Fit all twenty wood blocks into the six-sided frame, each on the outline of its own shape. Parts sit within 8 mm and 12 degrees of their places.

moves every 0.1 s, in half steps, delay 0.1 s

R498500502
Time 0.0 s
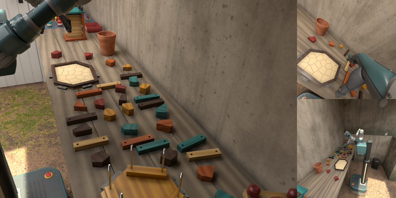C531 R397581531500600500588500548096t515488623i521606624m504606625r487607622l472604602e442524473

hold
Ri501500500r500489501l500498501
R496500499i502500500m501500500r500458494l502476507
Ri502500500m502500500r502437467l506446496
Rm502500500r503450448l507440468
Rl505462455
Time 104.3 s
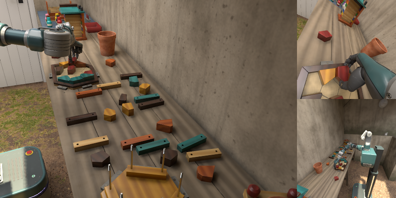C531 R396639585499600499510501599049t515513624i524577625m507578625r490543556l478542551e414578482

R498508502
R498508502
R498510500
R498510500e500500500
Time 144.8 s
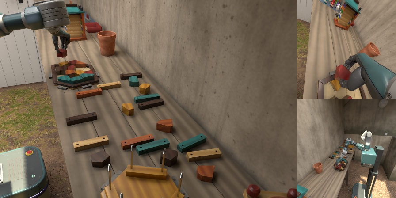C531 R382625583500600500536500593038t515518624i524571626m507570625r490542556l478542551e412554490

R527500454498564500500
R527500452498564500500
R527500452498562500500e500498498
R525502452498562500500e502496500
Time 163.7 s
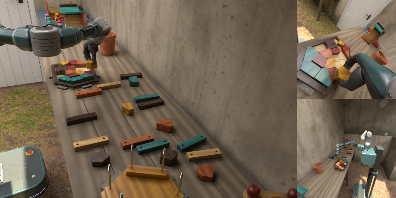C531 R426626553500600499428501569037t515517624i524570625m506569625r490543556l478541551e412570469

R438504525500438502500
R440504525500438500500
R443504524500442500500
R449504521500446500500e508502556
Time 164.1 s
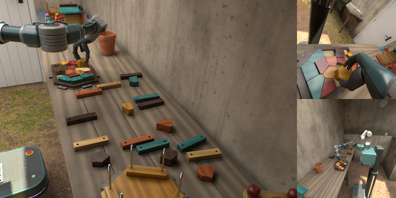C531 R414627558500600499405500530037t515517624i524570625m506569625r490543556l478541551e414571481

R463508513498458500500
R476514508498472500500
R489516504500486500500
R496512501
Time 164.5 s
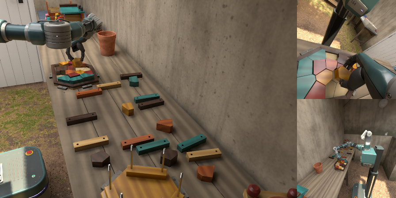C531 R407629561500600499400500503037t515517624i524570625m506569625r490543556l478541551e414572488

hold
hold
R496500501
hold
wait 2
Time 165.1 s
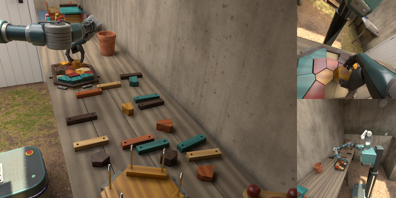C531 R407631561500600499400500503037t515517624i524570625m506569625r490543556l478541551e414572487

hold
R500500502
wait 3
R496500499
R496502499
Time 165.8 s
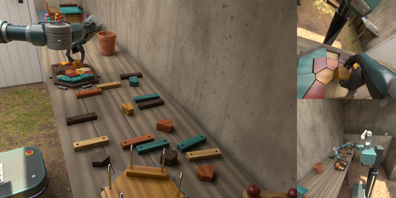C531 R407631561500600499400500503037t515517624i524570625m506569625r490543556l478541551e414572488

R496504501
R496506501
R496508501
R496508499
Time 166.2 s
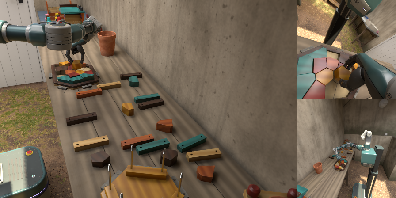C531 R407632561500600499400500503037t515517624i524570625m506569625r490543556l478541551e414573488

R498506500
R498508500
R496508499
R496508499
